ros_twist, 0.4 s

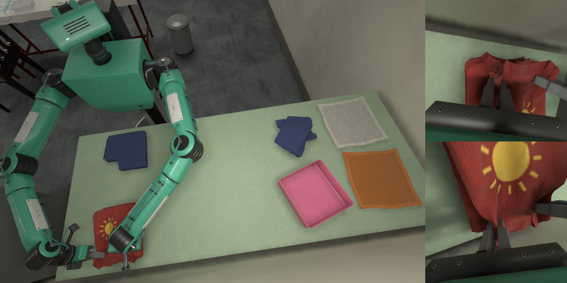R 811 -82 68, 16 39 -91, -15 92 37, 7. L 794 29 66, 22 -36 -91, -1 -93 37, 9. Base. Camera 735 450 947, -41 -3 -91, 8 100 -6

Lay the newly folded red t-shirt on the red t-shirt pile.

right_twist: {linear: {x: 0.001, y: -0.002, z: -0.004}, angular: {x: 0.00, y: 0.00, z: 0.00}}
right_gripper: {position: 0.006}
left_twist: {linear: {x: -0.001, y: -0.001, z: -0.001}, angular: {x: 0.00, y: 0.01, z: 0.01}}
left_gripper: {position: 0.006}
cmd_vel: {linear: {x: 0.000, y: 0.000}, angular: {z: 0.000}}
